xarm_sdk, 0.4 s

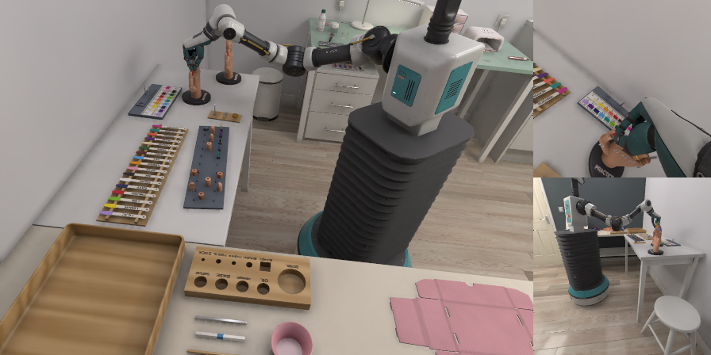R 541 -626 953, 8 -4 -100, 84 -53 9, 0, tips 15 40 124, 18 52 126, 7 44 67, -10 40 60, -21 40 54. Base. Camera 996 559 1516, -44 -60 -66, -85 53 8
arm.set_servo_cartesian([541.2, -626.3, 953.1, 174.7, -0.3, 57.9])
arm.set_gripper_position(0)
arm.move_thumb(14.7, 40.1, 123.8)
arm.move_index(17.8, 52.0, 125.6)
arm.move_middle(6.5, 43.8, 67.4)
arm.move_ring(-9.5, 40.4, 60.0)
arm.move_little(-20.7, 39.7, 54.0)
base.move(0.0, 0.0, 0.0)

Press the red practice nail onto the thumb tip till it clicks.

arm.set_servo_cartesian([540.7, -625.8, 953.9, 174.8, -0.3, 57.9])
arm.move_thumb(16.3, 49.0, 120.8)
arm.move_index(18.6, 41.7, 121.3)
arm.move_middle(6.5, 44.8, 63.5)
arm.move_ring(-9.5, 41.4, 57.0)
arm.move_little(-20.7, 39.7, 52.0)
base.move(0.0, 0.1, 0.0)
